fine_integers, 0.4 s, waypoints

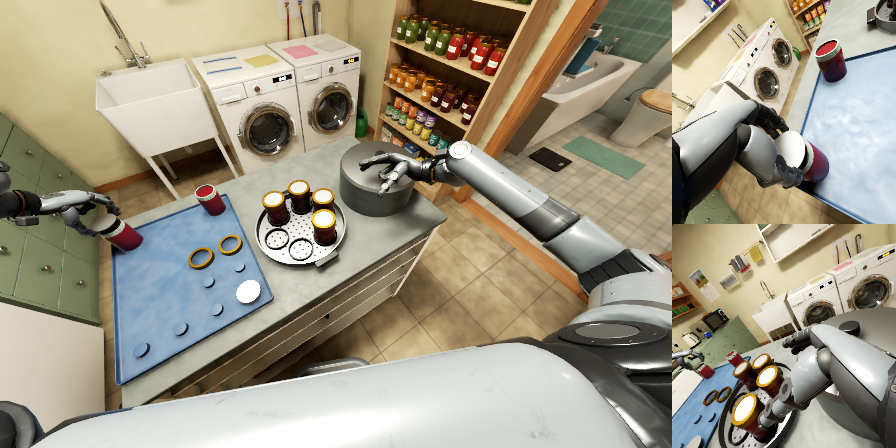R 586 -186 203, -16 89 -42, 98 18 0, 96, tips 17 -13 122, 29 106 123, 6 107 125, -13 40 67. L 606 599 128, 0 0 -100, -93 36 0, 60, tips 19 -8 124, 27 -85 125, 6 -85 125, -13 -40 67. Camera 121 -11 644, 58 -9 -81, -15 -99 0
58560,-18641,20307,-13598,-16285,-8723,9600,1711,-1315,12180,2906,10601,12348,560,10696,12466,-1311,4031,6664,60615,59855,12840,-17683,25913,-9,6003,1884,-819,12382,2700,-8456,12474,560,-8487,12489,-1309,-4006,6678

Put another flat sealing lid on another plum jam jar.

58644,-18627,20256,-13607,-16275,-8717,9600,1710,-1253,12174,2920,10583,12382,560,10673,12450,-1322,4032,6651,60705,59890,10825,-17717,25943,-84,4522,1864,-1171,12381,2710,-8263,12475,560,-8242,12472,-1310,-4005,6688
